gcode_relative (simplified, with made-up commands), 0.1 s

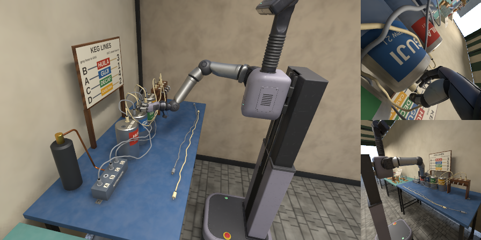R 687 -58 229, 98 -20 1, 20 98 8, 24, tips 13 21 105, 20 58 105, 6 58 105, -8 33 56. Base. Camera 286 931 726, 14 -87 -48, -98 -18 5

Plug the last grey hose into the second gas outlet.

G91 G1 X-11.9 Y2.4 Z8.6 A0.0 B0.0 C0.0 S23.9
